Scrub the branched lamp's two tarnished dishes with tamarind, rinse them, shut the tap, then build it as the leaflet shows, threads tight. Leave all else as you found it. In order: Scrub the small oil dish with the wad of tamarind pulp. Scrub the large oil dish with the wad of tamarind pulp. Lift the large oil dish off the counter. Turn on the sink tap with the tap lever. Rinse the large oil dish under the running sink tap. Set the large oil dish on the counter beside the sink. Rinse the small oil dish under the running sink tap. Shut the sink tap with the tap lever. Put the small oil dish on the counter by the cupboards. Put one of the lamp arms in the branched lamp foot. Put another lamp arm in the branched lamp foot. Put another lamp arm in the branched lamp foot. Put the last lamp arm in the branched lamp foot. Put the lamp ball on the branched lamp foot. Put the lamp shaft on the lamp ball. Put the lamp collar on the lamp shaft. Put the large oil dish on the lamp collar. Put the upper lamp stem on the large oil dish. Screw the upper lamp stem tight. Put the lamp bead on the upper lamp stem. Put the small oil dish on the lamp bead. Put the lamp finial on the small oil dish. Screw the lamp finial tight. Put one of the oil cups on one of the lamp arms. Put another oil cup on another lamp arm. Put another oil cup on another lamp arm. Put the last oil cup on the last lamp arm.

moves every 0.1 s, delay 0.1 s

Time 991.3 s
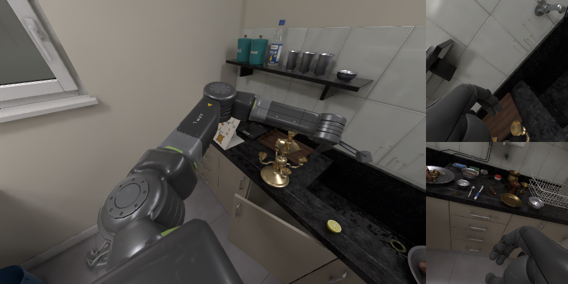C538 R621613091490594532595500530019t515530624i523564625m507564625r490540566l478539559e537556103 L599591353514595529416527453046t514484625i524422626m506423625r490460566l478461559e496543355 E557538

L484460467497515487500e469493507
L485460468497515487500e469493506
L485462469497515488500e471495505
L487465471497514489500e475497504
L490472478497511491500
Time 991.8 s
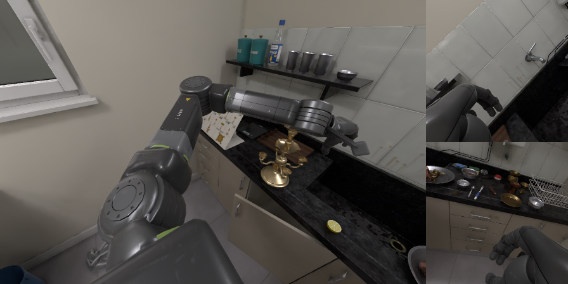C538 R621613091490594532595500530019t515530624i523564625m507564625r490540566l478539559e538556103 L593571336541589519415544473046t514484625i524422626m506423625r490460566l478461559e481541358 E557538

L493480485497508494500
L497490493498505497500
hold
hold
hold
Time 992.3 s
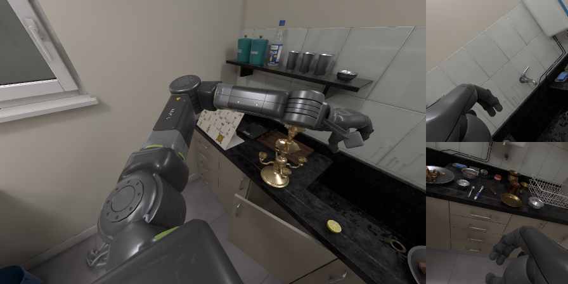C538 R621613091490594532595500530019t515530624i523564625m507564625r490540566l478539559e538556103 L591564330549586512416550480046t514484625i524422626m506423625r490460566l478461559e478541358 E557538

hold
hold
hold
L501501503
hold
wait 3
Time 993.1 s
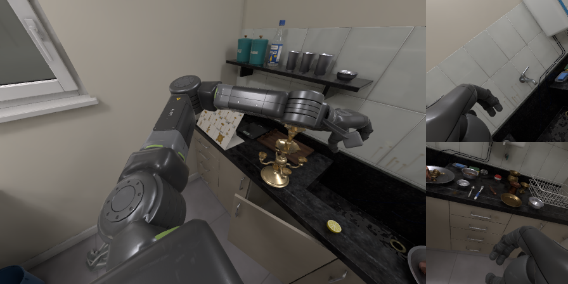C538 R621613091490594532595500530019t515530624i523564625m507564625r490540566l478539559e538556103 L591565330549587512416550480046t514484625i524422626m506423625r490460566l478461559e478541358 E557538

hold
hold
hold
hold
hold
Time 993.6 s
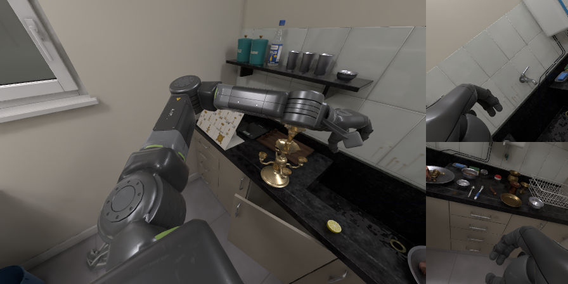C538 R621613091490594532595500530019t515530624i523564625m507564625r490540566l478539559e538556103 L591565330549586512416550480046t514484625i524422626m506423625r490460566l478461559e478541358 E557538

hold
hold
hold
hold
hold
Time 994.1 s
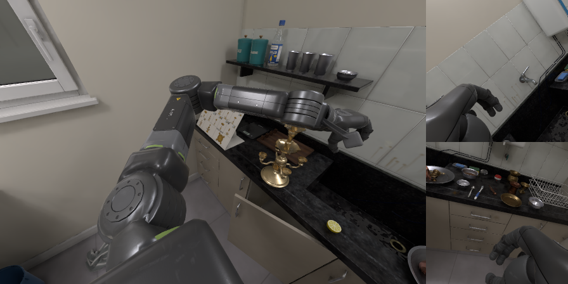C538 R621613091490594532595500530019t515530624i523564625m507564625r490540566l478539559e538556103 L591565330549586512416550480046t514484625i524422626m506423625r490460566l478461559e478541358 E557538

done
